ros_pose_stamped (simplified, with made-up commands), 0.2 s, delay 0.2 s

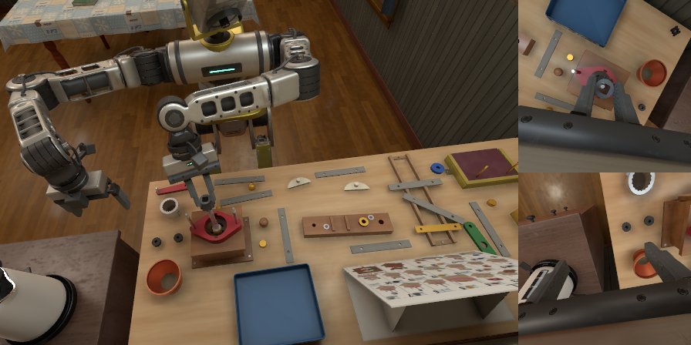R 451 -346 223, 0 0 -100, 0 100 0, 110. L 497 -80 269, 41 9 -91, 22 -98 0, 26. Base. Camera 838 21 827, -57 5 -82, 15 99 -4
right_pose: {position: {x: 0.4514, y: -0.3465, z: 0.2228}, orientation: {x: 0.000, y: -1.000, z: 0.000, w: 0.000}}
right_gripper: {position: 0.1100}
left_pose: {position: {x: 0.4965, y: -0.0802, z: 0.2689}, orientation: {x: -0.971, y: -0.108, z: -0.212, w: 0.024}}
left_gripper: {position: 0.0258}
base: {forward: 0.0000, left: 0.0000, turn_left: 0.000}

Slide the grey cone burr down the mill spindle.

right_pose: {position: {x: 0.4513, y: -0.3462, z: 0.2231}, orientation: {x: 0.000, y: -1.000, z: 0.000, w: 0.000}}
left_pose: {position: {x: 0.4959, y: -0.0816, z: 0.2628}, orientation: {x: -0.970, y: -0.113, z: -0.212, w: 0.025}}
left_gripper: {position: 0.0001}
